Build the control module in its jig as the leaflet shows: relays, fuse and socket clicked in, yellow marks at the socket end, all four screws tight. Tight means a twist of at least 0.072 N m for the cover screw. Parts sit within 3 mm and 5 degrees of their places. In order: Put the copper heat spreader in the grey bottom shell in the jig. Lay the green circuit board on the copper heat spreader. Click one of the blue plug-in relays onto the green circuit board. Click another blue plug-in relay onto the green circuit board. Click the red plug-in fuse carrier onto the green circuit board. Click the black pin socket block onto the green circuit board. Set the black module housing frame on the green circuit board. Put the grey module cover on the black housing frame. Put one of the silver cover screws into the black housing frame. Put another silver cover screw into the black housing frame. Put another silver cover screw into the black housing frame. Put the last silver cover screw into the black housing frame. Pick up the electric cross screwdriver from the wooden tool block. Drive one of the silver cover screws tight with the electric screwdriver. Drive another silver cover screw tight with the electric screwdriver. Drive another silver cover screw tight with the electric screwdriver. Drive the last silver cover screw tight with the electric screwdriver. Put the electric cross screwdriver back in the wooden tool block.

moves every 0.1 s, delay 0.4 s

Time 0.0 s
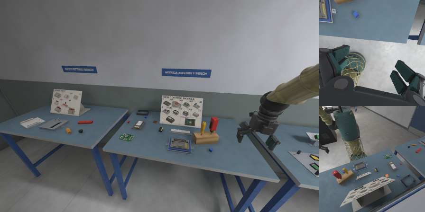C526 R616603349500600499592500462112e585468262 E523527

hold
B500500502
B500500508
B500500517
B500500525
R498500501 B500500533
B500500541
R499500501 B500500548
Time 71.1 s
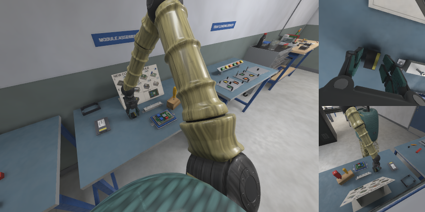C542 R447658399500600500586500551056e502497367 E457542

hold
hold
hold
hold
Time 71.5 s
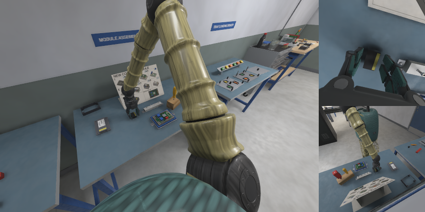C542 R447658399500600500586500551054e502498367 E457542

R501488500
R505478500
R520476499
R536481498500499500500
R545483500
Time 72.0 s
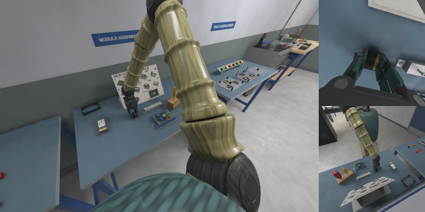C542 R447658399500600500586500551031e502498367 E457542

R549485500499499500500
R550485499
R550484499500499499500
R550485499e543487489
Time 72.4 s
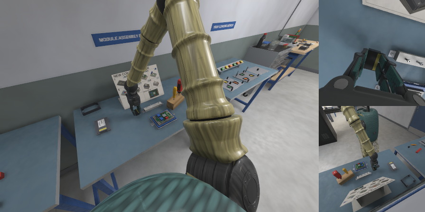C542 R456649399500600501586500551031e512490364 E457542

R552488499500499499500e545491489
R553496500e540494491
R552503500500499499500e536498494
R548508500e529501496
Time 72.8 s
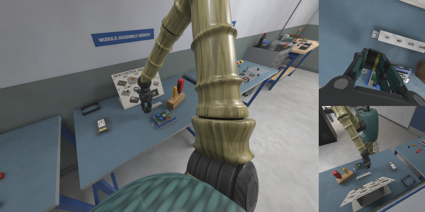C542 R477642399499600500585501553031e532483360 E457542

R544512500500499499500e523504498
R536512500e517505500
R527512499e510504502
R515511499e502504504
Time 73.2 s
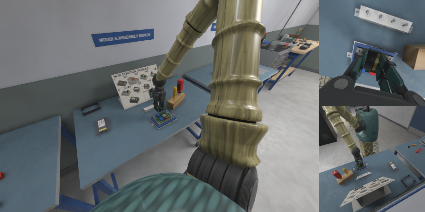C542 R503640398499600500584501554031e554481356 E457542

R506509500e496504505
R501506500e494503505
R499504500e496502503
Re497501502
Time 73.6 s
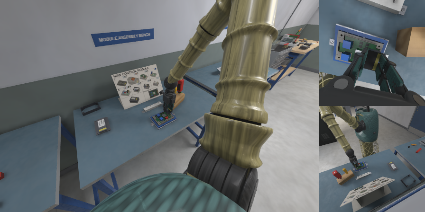C542 R517646398499600500584501555031e560484357 E457542

R500500499
R500500499
R499500499
hold
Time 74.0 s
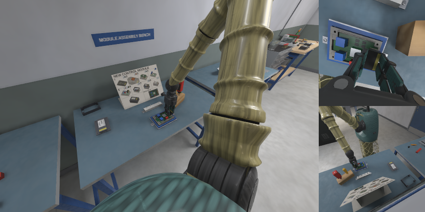C542 R518648398500600500584500555031e559484359 E457542

hold
R500500500500499500500
hold
hold
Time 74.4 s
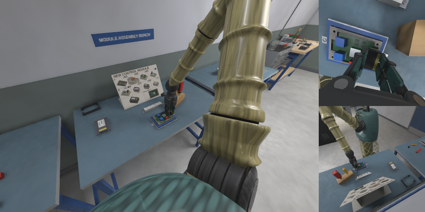C542 R518649398500600500584500555031e558485359 E457542

hold
R500502499500500499500
R500506499
R499506500
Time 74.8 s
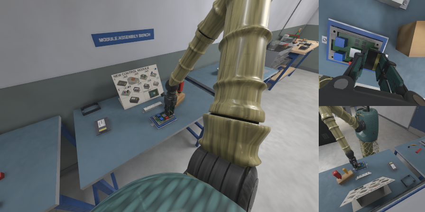C542 R518649398500600500583500555031e559485359 E457542

R499505500
hold
hold
hold
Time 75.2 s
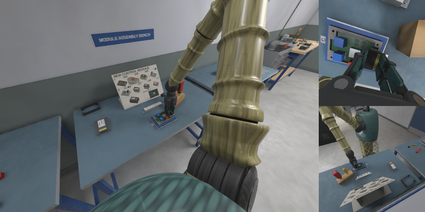C542 R518650398500600500583500555031e557485360 E457542

R500504499
R500507499
R500509499
R500510499
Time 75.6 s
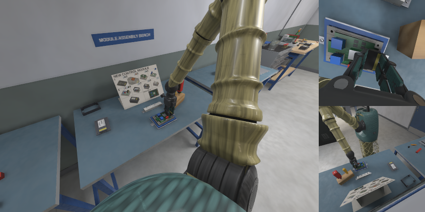C542 R518651399500600500583500555031e556486361 E457542

R499510500
hold
hold
R499503499e500502501
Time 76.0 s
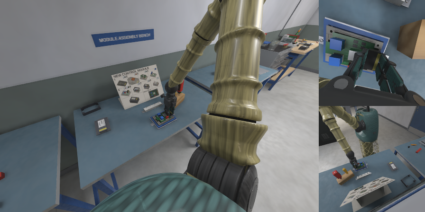C542 R518652399500600500583500555031e555486362 E457542

R499498499e503499498
R500497499e502499498
hold
hold
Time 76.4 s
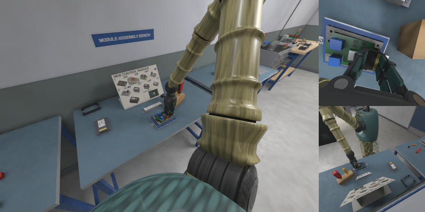C542 R518652399500600500583500555031e555486362 E457542

R500499500
hold
hold
R500496500
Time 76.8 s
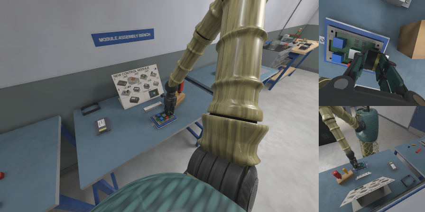C542 R518651398500600500583500555031e557486360 E457542

R500493500
R500493499
R500496499
hold
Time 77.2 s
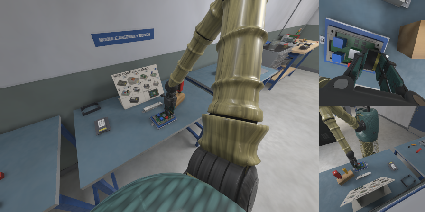C542 R518651398500600500583500555031e557485360 E457542

R499499500
hold
hold
hold
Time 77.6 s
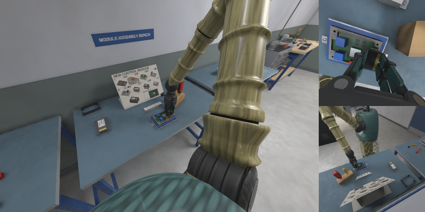C542 R518648398500600500583500555031e558484359 E457542

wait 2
R500504499
R499507499500501500500
R499507499
R500506499
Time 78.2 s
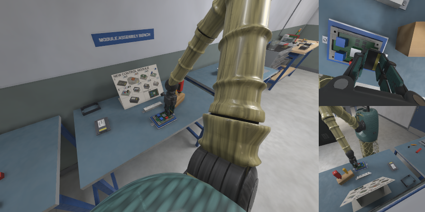C542 R518648398500600500583500555031e558484359 E457542

hold
hold
hold
hold
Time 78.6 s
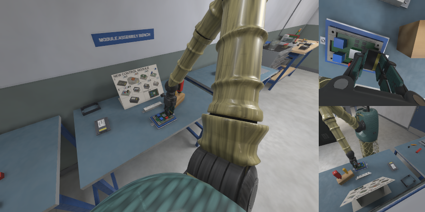C542 R518651398501600500584500555031e556486360 E457542

R500505500
R499509500
R499512500e494507508
R500514500e493508509
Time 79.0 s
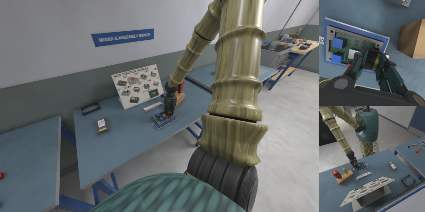C542 R518651398500600500584500555031e555486361 E457542

R499514500e493508508
Re491507507
hold
hold
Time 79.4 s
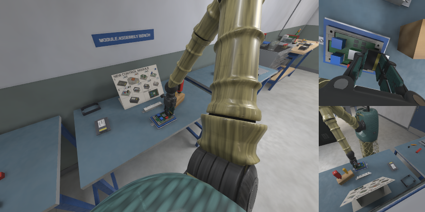C542 R518652399500600500584500555031e555486362 E457542

R499505499
R499499499
R499498499
R500498499
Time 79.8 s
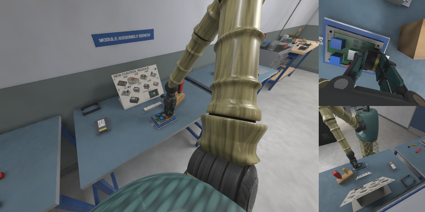C542 R518652399500600500584500555031e555487362 E457542

R501498499
hold
hold
hold
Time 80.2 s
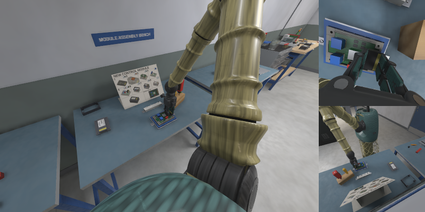C542 R517652398501600500584500555031e555486360 E457542

hold
hold
R499499499
hold
hold
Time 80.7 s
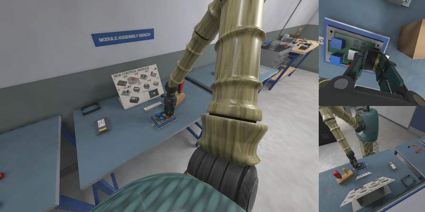C542 R518651398500600500584500555031e555486360 E457542

hold
R499500500
R499501500500500500510
R499501499500500500506
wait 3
